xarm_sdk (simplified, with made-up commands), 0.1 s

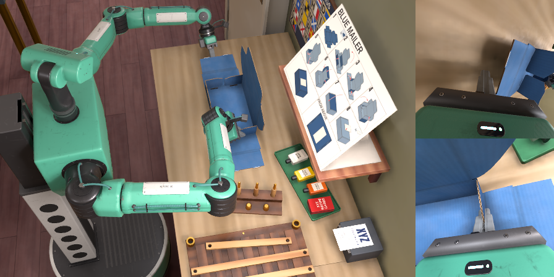R 653 40 886, 58 12 -81, -3 -98 -18, 2. L 639 441 893, 9 -54 -83, 1 -84 55, 0. Base. Camera 291 -955 2373, 12 55 -82, 97 -23 -1
right.set_servo_cartesian([652.9, 39.5, 885.6, -167.7, -34.3, -9.0])
right.set_gripper_position(16)
left.set_servo_cartesian([638.9, 440.7, 893.3, 146.7, -4.2, 3.2])
left.set_gripper_position(0)
base.move(0.0, 0.0, 0.0)

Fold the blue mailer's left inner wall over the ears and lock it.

right.set_servo_cartesian([654.0, 40.7, 882.7, -171.5, -34.6, -6.9])
right.set_gripper_position(3)
left.set_servo_cartesian([640.3, 417.6, 909.7, 146.4, -4.9, 3.7])
